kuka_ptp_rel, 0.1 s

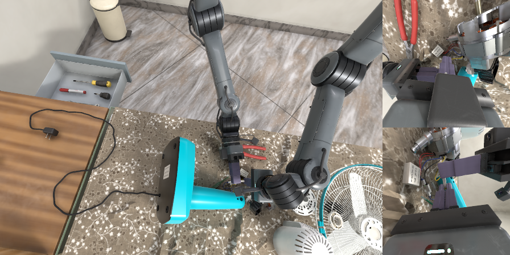R joints -19 -9 -22 66 13 25 81, 391 -11 803, 95 18 -26, 25 8 96, 5. L joints 11 -10 -11 65 -39 -90 145, 392 35 805, -24 -7 -97, 97 4 -24, 0. Torso joints 584. Base. Camera 506 -211 1476, -41 3 -91, -8 99 7

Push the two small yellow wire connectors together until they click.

R: PTP_REL {A1 -0.05, A2 -0.02, A3 -0.03, A4 0.03, A5 0.02, A6 0.01, A7 -0.02}
R: GRIP(0.0)
L: PTP_REL {A1 0.05, A2 0.00, A3 -0.08, A4 -0.10, A5 0.07, A6 0.07, A7 0.01}
L: GRIP(0.1)
